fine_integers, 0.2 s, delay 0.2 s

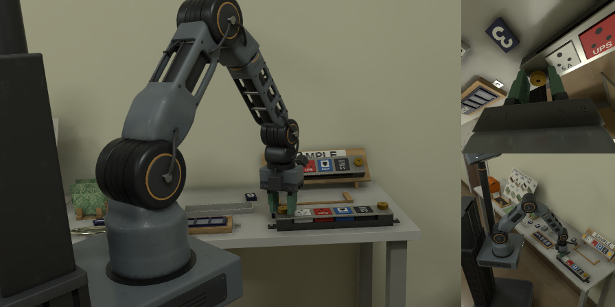R 481 59 52, 1 0 -100, 33 -94 0, 35. Base. Camera -324 -649 458, 65 72 -24, 73 -68 -6
48130,5947,5216,30942,5218,78,3509,0,0,0

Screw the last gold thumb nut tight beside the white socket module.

48136,5952,5205,30576,7131,39,3508,11,1,2
